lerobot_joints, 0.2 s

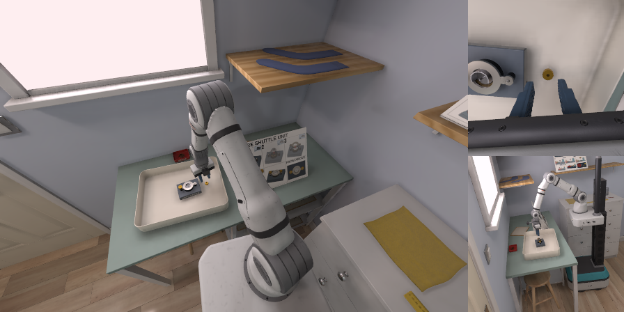R joints -18 47 108 1 25 -1, 544 161 70, 0 1 -100, 32 -95 -1, 34. Torso joints 598. Base. Head -14 48. Camera 0 131 828, 65 -16 -74, -24 -97 0
{"j1.pos": -18.2, "j2.pos": 47.2, "j3.pos": 107.9, "j4.pos": 1.2, "j5.pos": 24.7, "j6.pos": -1.4, "grip.pos": 31, "t1.pos": 598.2, "forward.pos": 0.0, "left.pos": 0.0, "turn_left.pos": 0.0, "pan.pos": -13.9, "tilt.pos": 48.0}

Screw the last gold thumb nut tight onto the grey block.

{"j1.pos": -17.9, "j2.pos": 49.0, "j3.pos": 107.3, "j4.pos": 1.3, "j5.pos": 23.5, "j6.pos": -14.3, "grip.pos": 31, "t1.pos": 598.3, "forward.pos": 0.1, "left.pos": 0.0, "turn_left.pos": 0.0, "pan.pos": -13.8, "tilt.pos": 47.9}
